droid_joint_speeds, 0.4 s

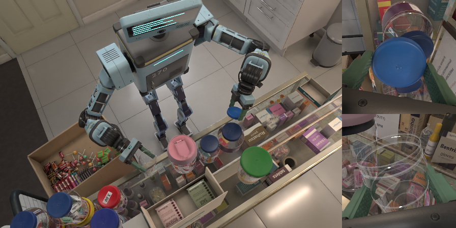R joints 20 47 14 125 -114 58 -25, 497 -344 135, 83 43 -35, 53 -79 31, 73. L joints 100 28 -55 89 -93 101 135, 532 113 215, 17 -34 -92, 95 -19 25, 76. Torso joints 488. Camera 908 -359 1315, -43 17 -89, 51 85 -8

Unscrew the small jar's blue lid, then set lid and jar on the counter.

[0.13, -0.25, -0.13, -0.27, -0.15, -0.18, 0.15, 0.46, 0.10, 0.28, -0.37, -0.25, 0.03, 0.07, -0.17, 0.43, -0.001]
